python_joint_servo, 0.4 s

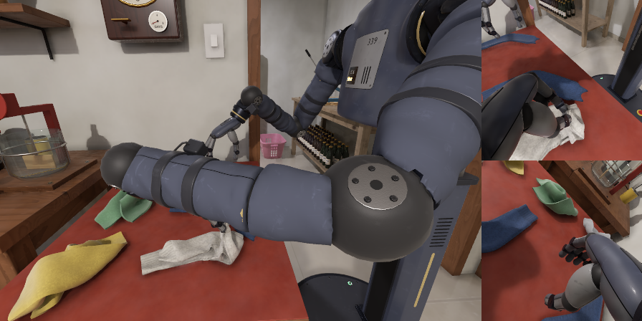R joints 15 31 -26 127 20 -88 29, 467 -170 908, 0 -1 -100, 98 18 0, 66, tips 15 6 124, 21 87 125, 4 87 125, -12 88 121, -27 88 110. L joints 48 29 -50 71 96 -103 -59, 453 162 877, -47 11 -88, 21 98 0, 0, tips 15 -38 124, 16 -54 125, 7 -45 62, -10 -43 56, -22 -42 51. Torso joints 734. Base. Camera 417 548 1161, -1 -94 -35, -100 2 -3
right.servo_j([0.256, 0.539, -0.453, 2.209, 0.347, -1.543, 0.506])
right.gripper.move(0.066)
right.move_thumb(0.015, 0.006, 0.124)
right.move_index(0.021, 0.087, 0.125)
right.move_middle(0.004, 0.087, 0.125)
right.move_ring(-0.012, 0.088, 0.121)
right.move_little(-0.027, 0.088, 0.110)
left.servo_j([0.841, 0.512, -0.876, 1.237, 1.671, -1.794, -1.024])
left.gripper.move(0.000)
left.move_thumb(0.015, -0.038, 0.124)
left.move_index(0.016, -0.054, 0.125)
left.move_middle(0.007, -0.045, 0.062)
left.move_ring(-0.010, -0.043, 0.056)
left.move_little(-0.022, -0.042, 0.051)
torso.move(0.734)
base.move(0.000, 0.000, 0.000)

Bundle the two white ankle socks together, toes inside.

right.servo_j([0.256, 0.539, -0.453, 2.208, 0.349, -1.542, 0.506])
right.move_index(0.021, 0.088, 0.125)
right.move_little(-0.028, 0.089, 0.109)
left.servo_j([0.925, 0.367, -0.924, 0.890, 1.654, -1.865, -1.113])
left.move_thumb(0.017, -0.050, 0.119)
left.move_index(0.018, -0.041, 0.120)
left.move_middle(0.007, -0.044, 0.063)
